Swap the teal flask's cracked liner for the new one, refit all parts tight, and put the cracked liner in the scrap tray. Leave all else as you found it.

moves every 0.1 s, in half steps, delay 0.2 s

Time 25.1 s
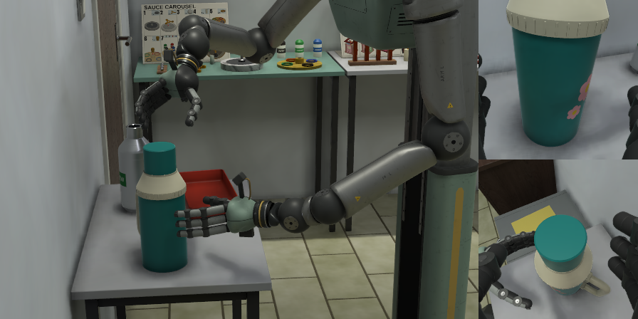C518 R457620678476557422405500530097t500442645i523556647m500556647r477556647e513600795 L473669663407509536536500593126t500576645i523426647m500426647r477426647e605622642

R496548476 L445502519
R497544478 L449502520
R498534482 L461502516
R499524488 L474500510
R501510494 L489500505
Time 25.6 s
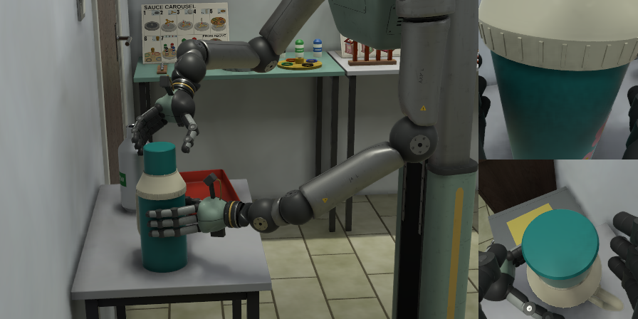C518 R455633671476557421405501530097t500442645i523556647m500556647r477556647e516605788 L457671668407509536536500593126t500576645i523426647m500426647r477426647e589623644

hold
hold
hold
Rt500503500i500499500m500499500r500499500 Lt500498500i500502500m500502500r500502500
R500500500t500507500i500495500m500495500r500495500 Lt500495500i500505500m500505500r500505500
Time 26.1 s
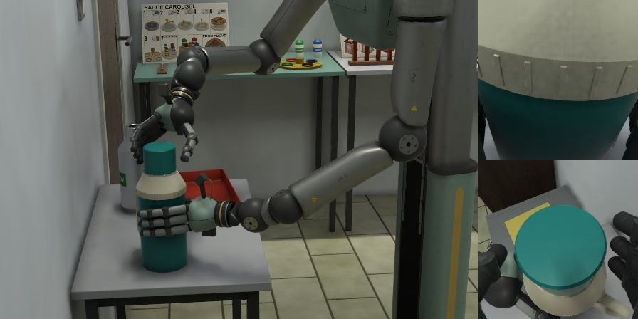C518 R454636669476557421405500530097t500442645i523556647m500556647r477556647e516606786 L453671670407509536536500593126t500576645i523426647m500426647r477426647e585622645

Rt500510500i500492500m500492500r500492500 Lt500492500i500508500m500508500r500508500
R501498498t500510500i500490500m500490500r500490500 Lt500490500i500510500m500510500r500510500
Ri500489500m500489500r500489500 Lt500490500i500510500m500510500r500510500
Rt500505500i500489500m500489500r500489500 Lt500492500i500510500m500510500r500510500
Rt500505500i500488500m500488500r500488500 Lt500493500i500511500m500511500r500511500
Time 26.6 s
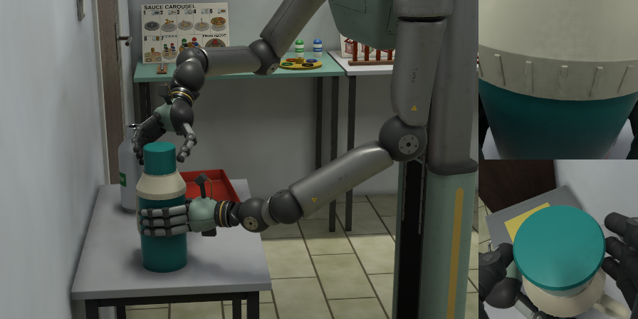C518 R454636669475557421405500530078t500452645i523547647m500547647r477547647e516606786 L453671670407509536536500593112t500566645i523437647m500437647r477437647e585622645

Rt500506500i500488500m500501500r500501500 Lt500494500i500511500m500511500r500499500
Rt500497500i500501500m500501500r500501500 Lt500497500i500499500m500499500r500499500
Rt500509499i500498499m500494499r500494499 Lt500491502i500504501m500504501r500506501
Rt500522497i500490498m500486498r500486498 Lt500478502i500512501m500512501r500515501
Rt500531493i500484497m500481497r500482497 Lt500467500i500520501m500520501r500520501
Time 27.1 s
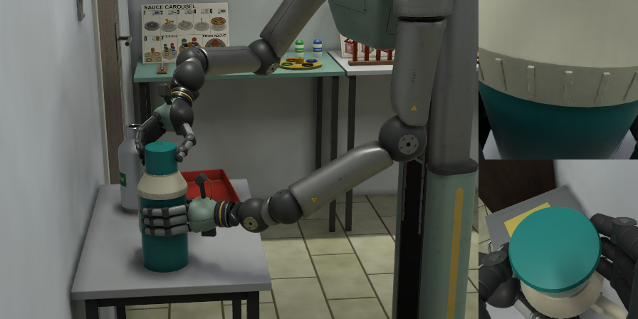C518 R454636669475557422405500530070t500454645i523537647m500541647r477541647e516606786 L453671669407509536536500593099t500560645i523444647m500443647r477442647e585622645

R502496500
R502488500t500533492i500481497m500478497r500478497 Lt500466498i500521500m500522500r500522500
R502476500
R502456500
R503442503i500482496
R503442505
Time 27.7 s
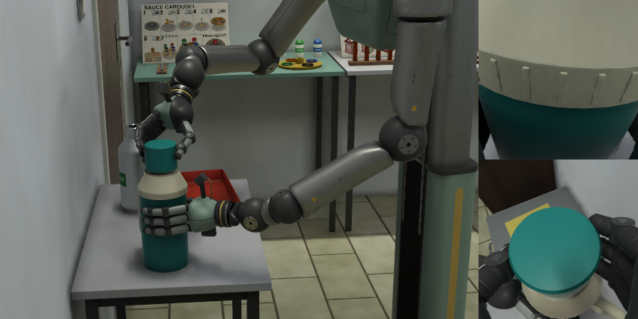C518 R454633669475557421405500530065t500457645i523534647m500539647r477539647e516605786 L453671669407509536536500593095t500558645i523446647m500445647r477444647e585622645

R503442512
R513454536
R525468562
R547496573e534486574
R562524569
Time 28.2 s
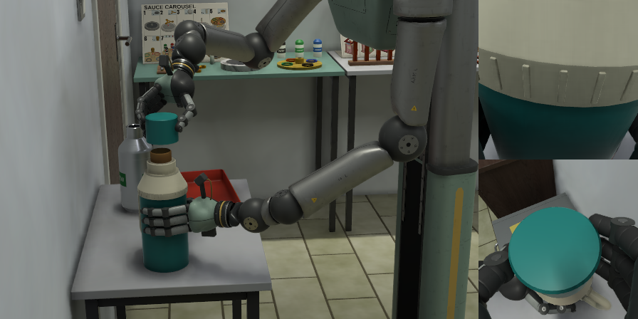C518 R456620675475557422405500530065t500457645i523534647m500539647r477539647e512602789 L453671669407509536536500593095t500558645i523446647m500445647r477445647e585622645

R570550553
R572564534
R568576518
R563584507
R559590496
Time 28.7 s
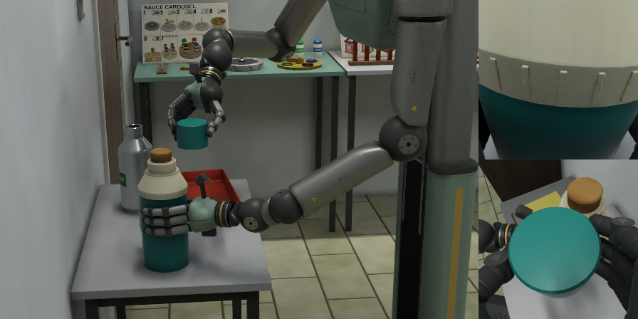C518 R473631689476557422405500530065t500457645i523534647m500539647r477539647e528601807 L453671670407509536536500593095t500558645i523446647m500445647r477445647e585623645

R553594491
R545594489
R542596486
R536598485
R527598485e519522469
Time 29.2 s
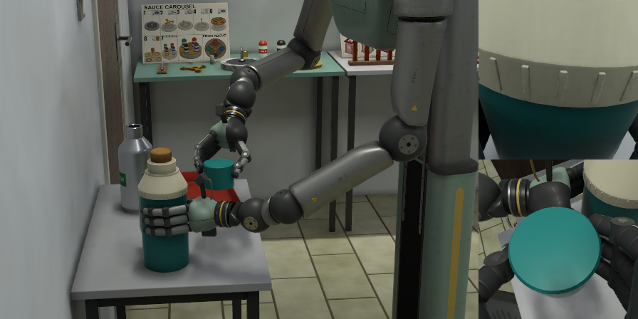C518 R486656688476557421404500530065t500457645i523534647m500539647r477539647e546607807 L453671670407509536536500593095t500558645i523446647m500445647r477445647e585622645

R521600487502500500500
R516600488
R512588491
R507572494
R504550499
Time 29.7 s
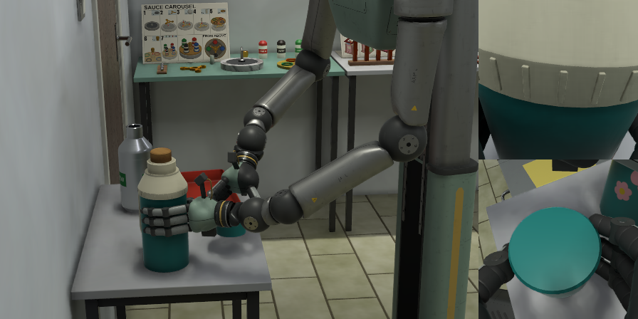C518 R492684684476557421404501529065t500457645i523534647m500539647r477539647e552613798 L453671670407509536536500593095t500558645i523446647m500445647r477445647e585623645

R502530500
R502512500
hold
hold
Rt500525496i500487498m500484498r500484498
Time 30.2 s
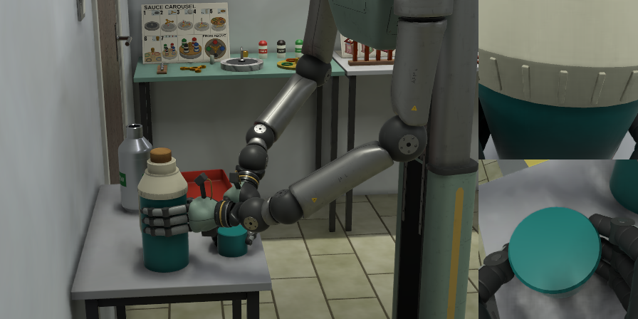C518 R492694683476557421404500530065t500457645i523534647m500539647r477539647e552616792 L453671670407509536536500593095t500558645i523446647m500445647r477445647e585623645

R500498500t500509500i500495500m500494500r500494500
Rt500499500i500501500m500501500r500501500
R500498500
Ri500501500m500501500r500501500
R502496500t500500499i500501500m500501500r500501500
Rt500498500i500503500m500503500r500503500
R502492501t500494500i500509500m500507500r500507500
R504480507t500491501i500514500m500509500r500509500
R506464517t500491501i500514500m500510500r500510500
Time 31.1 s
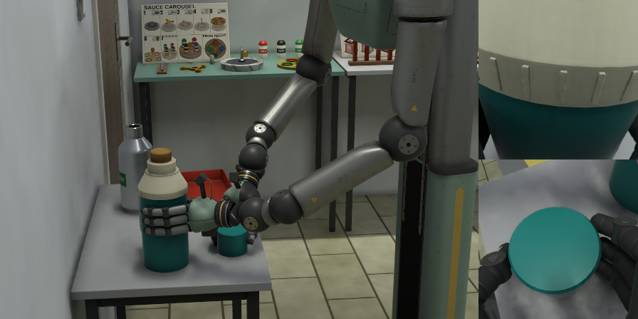C518 R492693684476557422405500530071t500454644i523537647m500542647r477541647e552616792 L453671670407509536536500593095t500558645i523446647m500445647r477445647e585623645

R509446527t500495500
R510434533t500499500
R502434534507496502500e492470551
R492438533515494503500e472470544
R472432527525492502500
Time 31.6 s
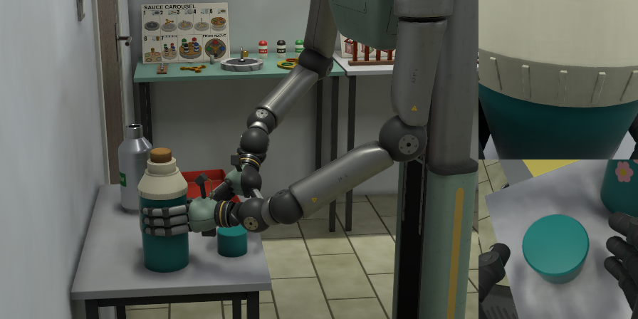C518 R494682689476557422405500530090t500445645i523553647m500553647r477553647e554612801 L453671670407509536536500593095t500558645i523446647m500445647r477445647e585623645

R456422521532488503500
R445418511533486502500
R443418502533486502500
R440420492533486500500
R442424483533484500500
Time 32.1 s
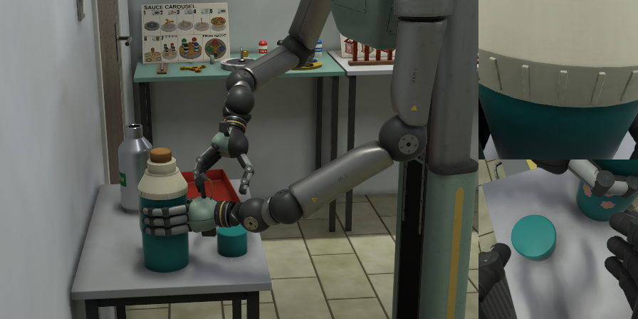C518 R485663696481574435402492520090t500446645i523553647m500553647r477553647e539605808 L453671670407509536536500593095t500558645i523446647m500445647r477445647e585622645

R450432479531486499500
R462446478524488498500
R470450476522488499500e398442436
R471452474520488499500e385402450
R468452471522488497500e387382451
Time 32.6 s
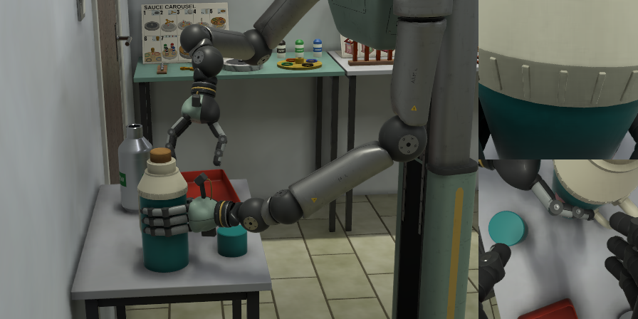C518 R470645694487589456401488506090t500446645i523553647m500553647r477553647e509599790 L453671670407509536536500593095t500558645i523446647m500445647r477445647e585622645

R470454470522490497500e405380441
R470452462522488497500e419374427
R466446453526486496500e429362404
R464444443528484495500e448360377
R467448434530484495500e475374354
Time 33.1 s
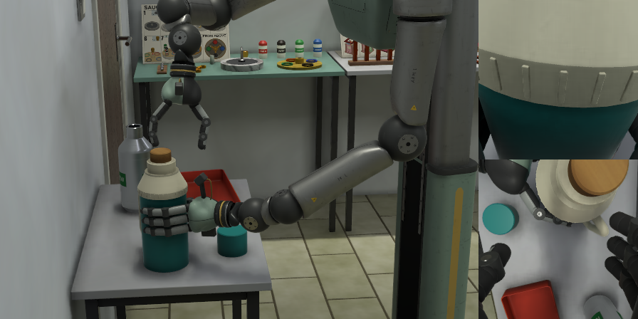C518 R462633686493596474401491494090t500446645i523553647m500553647r477553647e482569774 L453671670407509536536500593095t500558645i523446647m500445647r477445647e585622645

R475456432528484495500e501394352
R489474445520488497500e514430379
R497492464512494499500e517464418
R501500485506496501500
hold
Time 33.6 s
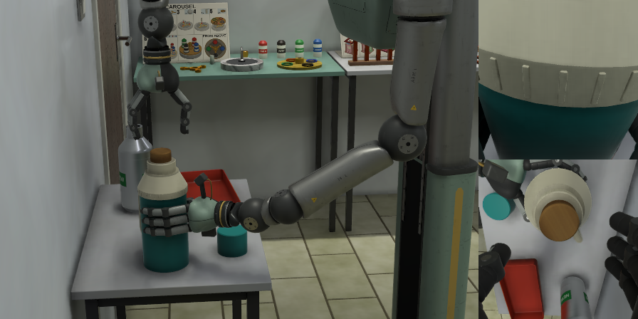C518 R454622670500600497402499479090t500446645i523553647m500553647r477553647e476538740 L453671669407509536536500593095t500558645i523446647m500445647r477445647e585622645

hold
hold
hold
R505510503t500503500e500502498
R505524505t500506500i500497500m500497500r500497500e499498496
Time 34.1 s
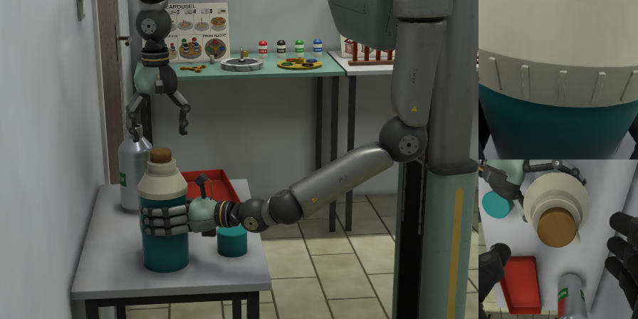C518 R454622668500600500403500477090t500446645i523553647m500553647r477553647e477537734 L453671669407509536536500593095t500558645i523446647m500445647r477445647e585623645

R505540505t500506500i500494500m500493500r500494500e503498495
R505550505t500503500i500490500m500490500r500490500e502500491
R505544505i500496500m500496500r500496500e504498491
R503528503i500496500m500496500r500496500e502500491
R500514502t500501500i500497500m500497500r500497500e501506494
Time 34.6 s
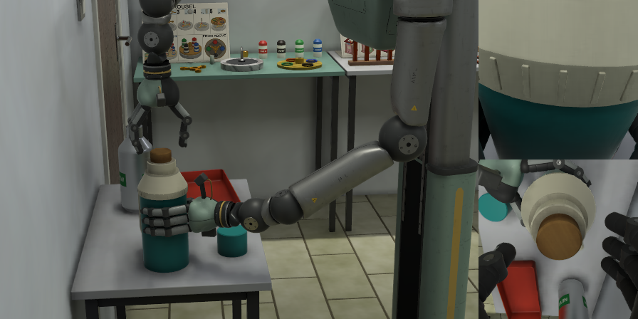C518 R454630669500600500403500477079t500451645i523548647m500547647r477547647e477536734 L453671669407509536536500593095t500558645i523446647m500445647r477445647e585623645

Rt500503500
Rt500504500
Rt500501500i500500499r500500499
Rt500506500i500497500m500497500r500497500
Rt500502500
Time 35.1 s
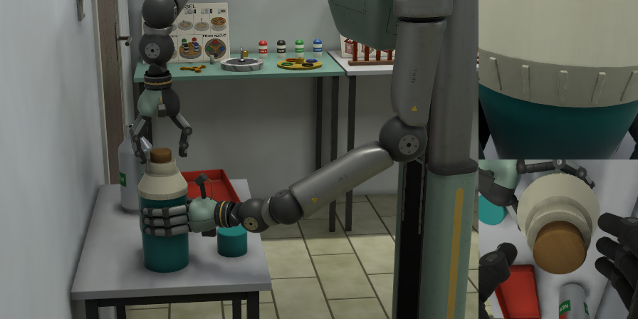C518 R454635669500600500403500478073t500452645i523543647m500543647r477543647e478537733 L453671669407509536536500593095t500558645i523446647m500445647r477445647e585622645

R502496501t500505500i500494500m500494500r500494500
Rt500507500i500492500m500492500r500492500
Rt500510500i500490500m500490500r500490500
Rt500511500i500489500m500489500r500489500
Rt500512500i500488500m500488500r500488500
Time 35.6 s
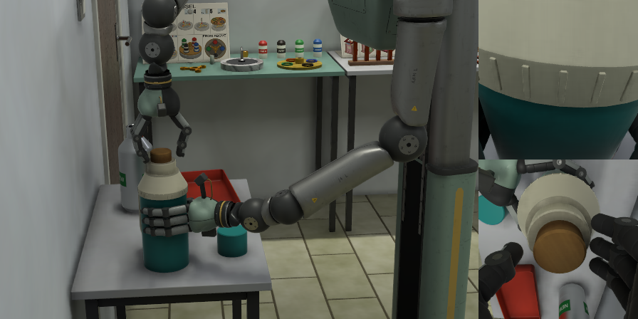C518 R454634669500600500403500478060t500459645i523536647m500536647r477536647e478536733 L453671669407509536536500593095t500558645i523446647m500445647r477445647e585622645

Rt500512500i500488500m500500499r500488500
Ri500489500r500489500
Rt500511496i500497498m500490497r500497498
Rt500521492i500492496m500479495r500493496
Rt500529487i500488494m500475493r500488494
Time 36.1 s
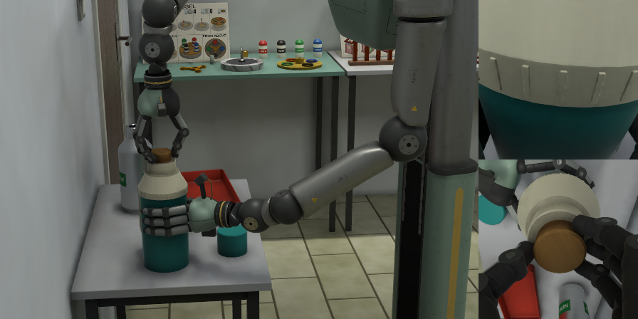C518 R454634669500600500403500478044t500471646i523521647m500532647r477521647e478536733 L453671669407509536536500593095t500558645i523446647m500445647r477445647e585622645

R502496500m500476494r500489496
R502486501t500530487i500486495m500473493r500488496
R502472501t500529488
R502460501i500486496 L502498501
R503452503
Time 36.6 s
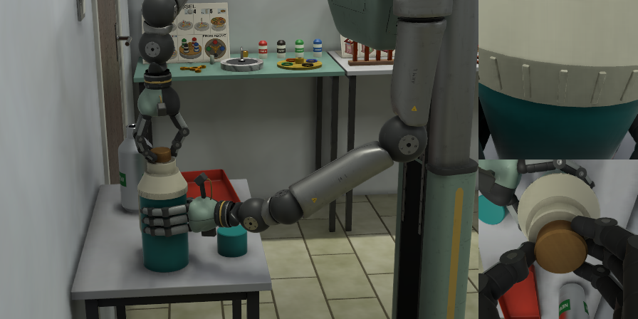C518 R454633669500600500403500477041t500473644i523520645m500530647r477519645e478536733 L453671669407509536536500593095t500558645i523446647m500445647r477445647e585623645

R506446515500498500500e496462517
R509448531500494500500e495450530
R516470558500492500500e489462558
R522496583500490500500e485488582
R523524593500490500500e486508588
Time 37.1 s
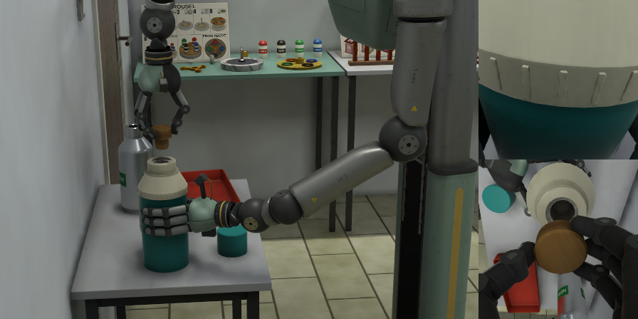C518 R455621673499600500403499475040t500473644i523520646m500530647r477519645e477527738 L453671669407509536536500593095t500558645i523446647m500445647r477445647e585622645

R523546593500488500500e491516580
R524564583500488500500
R521574571498488500500e497550564
R519584561500488500500 Lt500465499r500520500
R515590552500488500500
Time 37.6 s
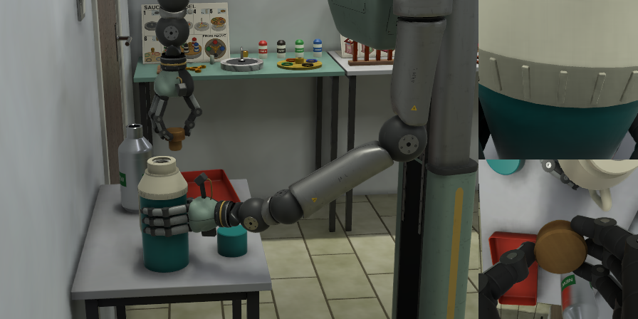C518 R461632697499600499406499465040t500473644i523520646m500530647r477519645e474528760 L453671670407509536536500593095t500558645i523446647m500445647r477445647e585622645

R513594544500490502500
R513596536499490502500
R511600528499488502500e506554507
R507600521499488502500e506554492
R508602515500488502500e509558486
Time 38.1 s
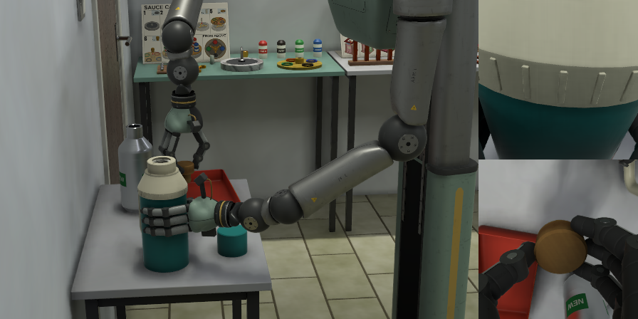C518 R465658709499600498411498455040t500473644i523520646m500530647r477519645e475544770 L453671670407509536536500593095t500558645i523446647m500445647r477445647e585622645

R506600509500490502500e511560479
R505590505499492502500e513558476
R502572500499494502500
R502550500i500487495m500473492r500489497
R502530500
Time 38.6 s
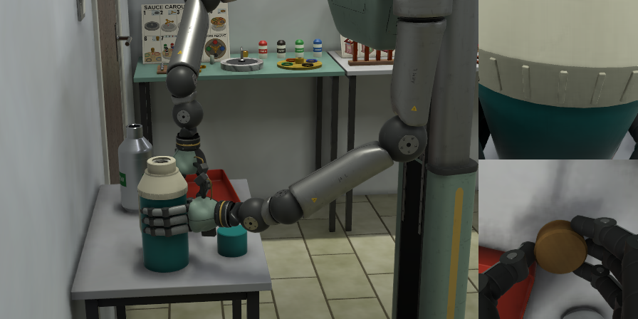C518 R465685712498600498416497446040t500473644i523520646m500530647r477519645e477560766 L453671669407509536536500593095t500558645i523446647m500445647r477445647e585623645

R502512500
hold
hold
R502500501
R502504501
R502498500 L502498500
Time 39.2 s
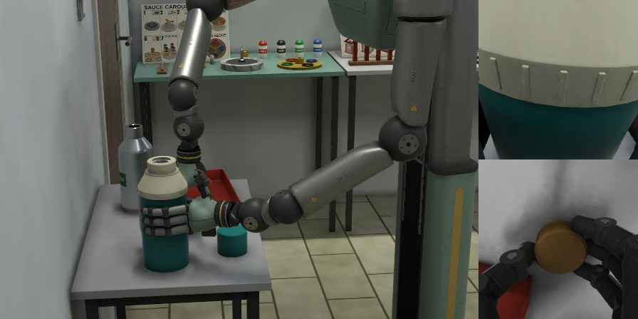C518 R465691712497600498416497446040t500473644i523520646m500530647r477519646e479565764 L453671670407509536536500593095t500558645i523446647m500445647r477445647e585622645

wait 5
Rt500526490i500488496m500477494r500490497
R502496500t500512497i500495499m500488498r500496499
Rt500499500i500501500m500500501r500501500
Rm500501500
hold
R502496500t500500499i500501500m500500499r500501500
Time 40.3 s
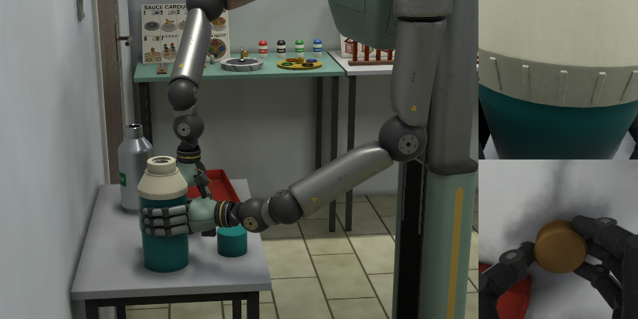C518 R465691712497600498416497446043t500471645i523521646m500531648r477520646e479565764 L453671669407509536536500593095t500558645i523446647m500445647r477445647e585622645

Rt500499500i500502500m500501500r500502500
R502492500t500495500i500507500m500505500r500507500
R504478501t500490500i500516500m500509499r500516500
R502458501t500488500i500518500m500511499r500519500
R500432500500506500500t500487500i500515500m500510499r500516500
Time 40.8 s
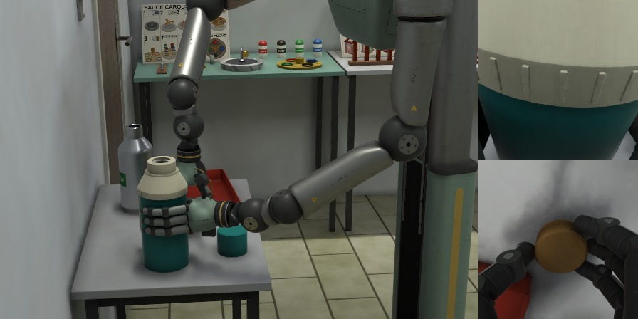C518 R465690712497600498416497446048t500469644i523524646m500534647r477523646e479565764 L453671669407509536536500593095t500558645i523446647m500445647r477445647e585622645

R500410498500512498500t500488500i500512500m500510500r500512500e487446522
R500398492501514498500t500488500i500510500m500510500r500510500e487442513
R499394486501514498500i500508500r500508500e488440511
R499394478501514498500t500495500m500503500e491442504
R495396472502516500500m500499500e492444494
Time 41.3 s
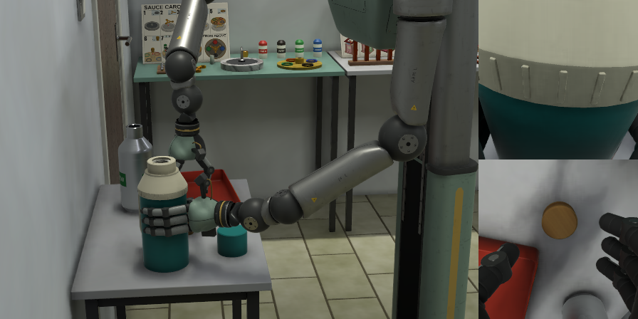C518 R465671711498600498412497452080t500453645i523546647m500549647r477546646e476553770 L453671669407509536536500593095t500558645i523446647m500445647r477444647e585622645

R493400461502516500500e492452477
R490406449501516498500e493454465 Le496498499
R487414437501514498500e493458446
R482424426501514498500e496464433
R482440418501516498500e500474422
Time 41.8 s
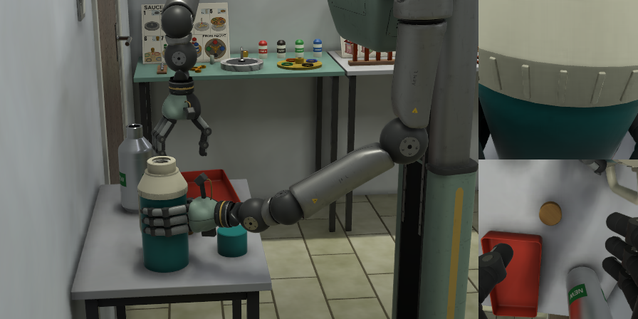C518 R463643702498600499406498465086t500448645i523550646m500551647r477550646e474539767 L453671669407509536536500593095t500558645i523446647m500445647r477444647e585623645

R480450410500516500500
R478464409500514500500
R479476413500514500500
R485488431500510500500
R492496457500506500500
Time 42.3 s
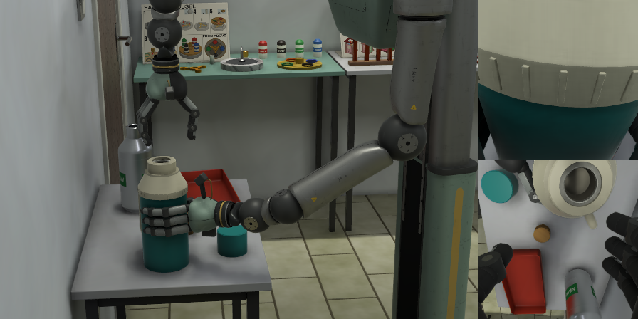C518 R457628680500600500402500479086t500448645i523550646m500551647r477550646e475532746 L453671669407509536536500593095t500558645i523446647m500445647r477445647e585622645

R496498483
R500498498
hold
hold
hold
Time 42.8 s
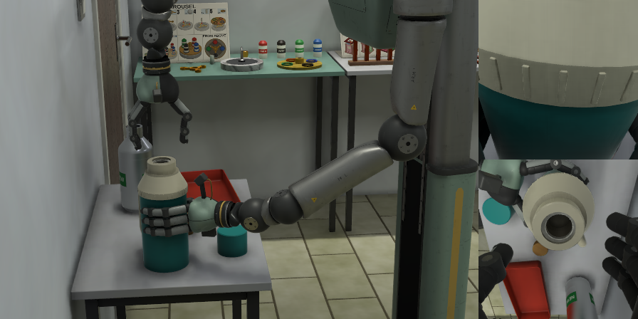C518 R454626669500600500401500484086t500448645i523550646m500551647r477550646e477533734 L453671669407509536536500593095t500558645i523446647m500445647r477445647e585622645

hold
hold
R501498504
hold
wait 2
R504512501
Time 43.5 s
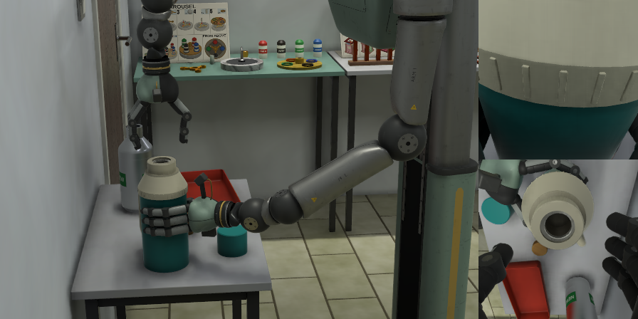C518 R454626669500600500401500484086t500448645i523550646m500551647r477550646e477533734 L453671669407509536536500593095t500558645i523446647m500445647r477445647e585622645

R506528499
R506546499
R504552499
R502546501
R502534501e503516487
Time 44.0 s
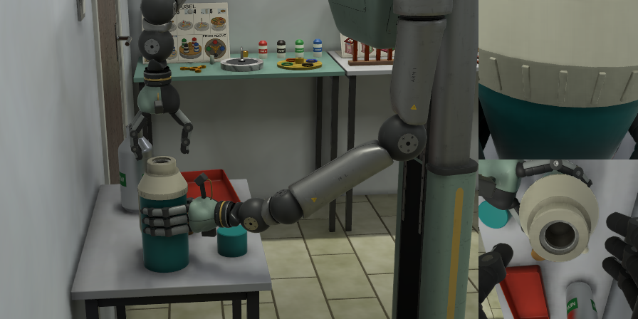C518 R454634669500600500401500484086t500448645i523550646m500551647r477550646e478536733 L453671669407509536536500593095t500558645i523446647m500445647r477445647e585622645

R502516501
hold
hold
hold
Rt500503500i500498500m500498500r500498500
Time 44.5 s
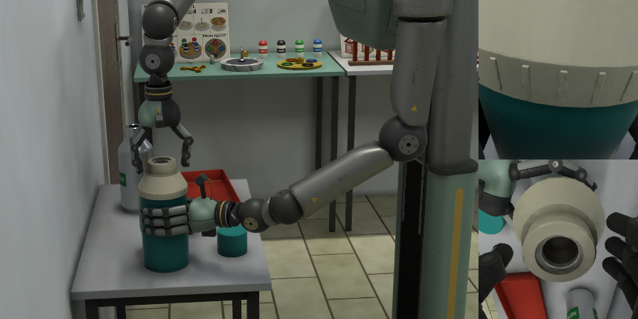C518 R454640669500600500401500484086t500448645i523550646m500551647r477550646e478540732 L453671669407509536536500593095t500558645i523446647m500445647r477445647e585622645

Rt500506500i500494500m500495500r500494500
Rt500510500i500491500m500492500r500491500
Rt500510500i500489500m500490500r500489500
Rt500508500i500489500m500489500r500489500
Rt500506500i500489500m500488500r500488500
Rt500506500i500489500m500488500r500488500
Rt500508500i500489500m500501500r500489500
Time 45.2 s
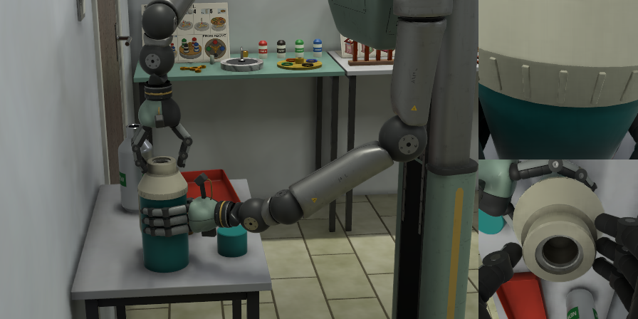C518 R454640669500600500401500484065t500458645i523539646m500540647r477539646e478540732 L453671669407509536536500593095t500558645i523446647m500445647r477445647e585622645

Rt500511498i500497499m500495499r500497499
Rt500523495i500494498m500487498r500493498
R502498501500498500500t500533490i500488496m500481496r500487496
R502498501500488500500i500486496m500480496r500486496
R502498501500478500500t500532490i500484496m500477496r500483496
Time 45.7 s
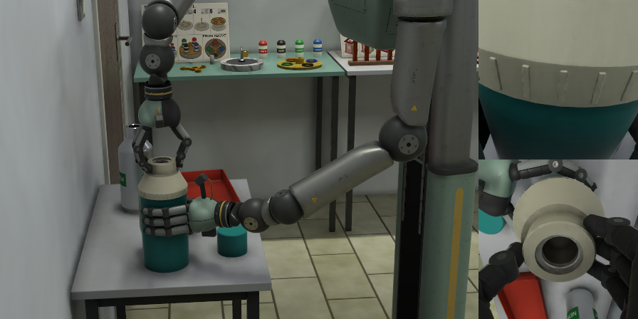C518 R454640669500600500401500484058t500463645i523530646m500538647r477531646e478540732 L453671669407509536536500593095t500558645i523446647m500445647r477445647e585622645

R502496501500466500500
R502496501500454500500
R502498501500440500500
R502498501500428500500
R502496501500414500500e507474486
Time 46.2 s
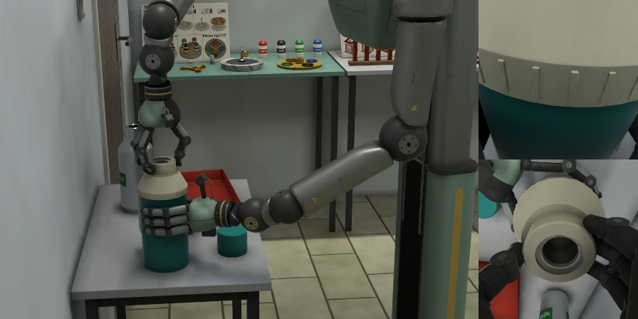C518 R454640669500600500410500456057t500463644i523530646m500538647r477530646e478539731 L453671669407509535535500594095t500558645i523446647m500445647r477445647e585622645

R502496500500402500500
R502498500500400500500
R502498501500398500500e506472484
R502498501498398500500
R502498501500400500500e504488491
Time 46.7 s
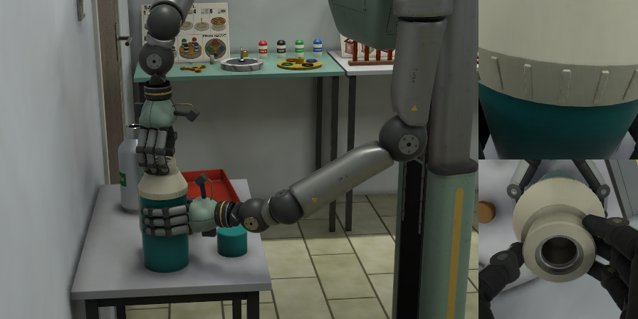C518 R454640669500600500475500403057t500463644i523529646m500538647r477530646e479532729 L453671669407509536536500593095t500558645i523446647m500445647r477444647e585622645

R502498501500400500500e502500493
R502498501500400500500e500504498
R502498501500398500500e500502498
R504498501500398500500e500502498
R504498501500398500500e500502498
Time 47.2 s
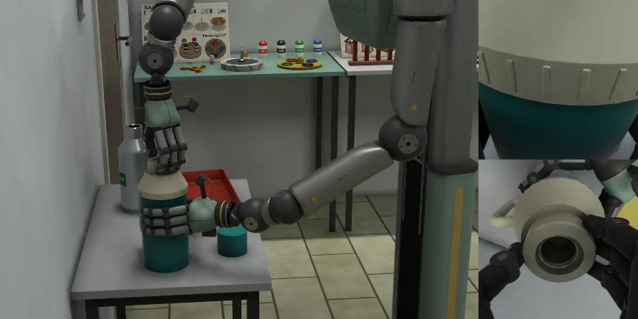C518 R454640669501600500564500423057t500463644i523529646m500538647r477530646e480529727 L453671669407509536536500593095t500558645i523446647m500445647r477444647e585622645

R504498501500398500500e498504500
R502498501500398500500e501500498
R502498501500398500500e501498498
R504498501500398500500e498504500
R502498501500400500500e498504500
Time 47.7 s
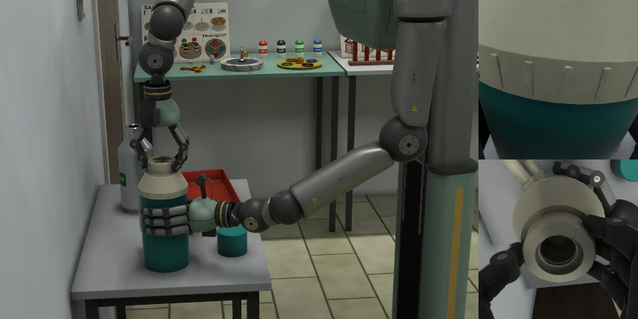C518 R454640669500600500600500510057t500463644i523529646m500538647r477530646e480528727 L453671669407509536536500593095t500558645i523446647m500445647r477445647e585623645

R502498501500398500500e500502498
R502498501500398500500e501498498
R504498501500400500500e500500500
R505496503500402500500e499502502
R503498503500416500500e497504503
